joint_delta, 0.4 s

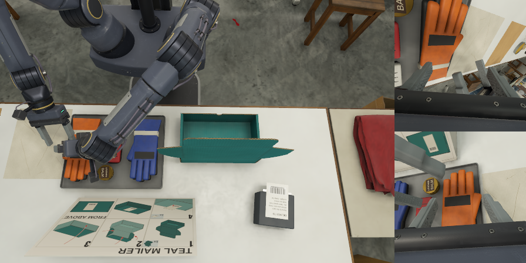R joints 9 20 -9 126 125 12 36, 488 -264 921, 66 18 -73, 4 -98 -21, 80. L joints -21 66 16 61 11 54 33, 515 -205 940, -18 -64 -75, 24 -77 60, 96. Torso joints 507. Base. Camera 715 173 1741, -31 3 -95, 0 100 3

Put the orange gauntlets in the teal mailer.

R476512473500548501490500 L496520501469480521461500 B500500500
